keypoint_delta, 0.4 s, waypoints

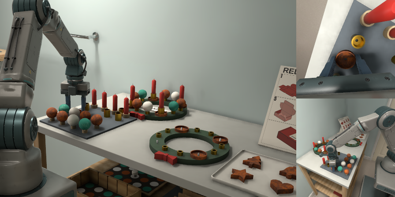R -286 469 1405, 0 100 1, 99 0 -12, 51. Base. Camera 491, 1 28 96, 100 -3 0

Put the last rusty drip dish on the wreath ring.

R518460484505500497495500501 B500500500
